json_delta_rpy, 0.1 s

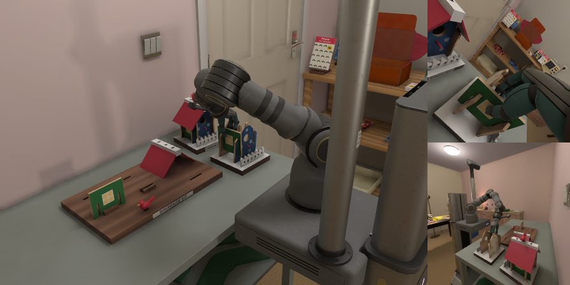R 472 -153 121, 6 -10 -99, 1 -99 10, 17, tips 12 25 105, 17 55 106, 3 54 105. Base. Camera -310 777 688, 60 -66 -45, -75 -66 -3

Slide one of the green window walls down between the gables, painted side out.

{"arm": {"position": {"x": -1.6, "y": -0.2, "z": 0.1}, "rotation": {"roll": 0.0, "pitch": 0.5, "yaw": 0.2}, "grip": 0.20}}
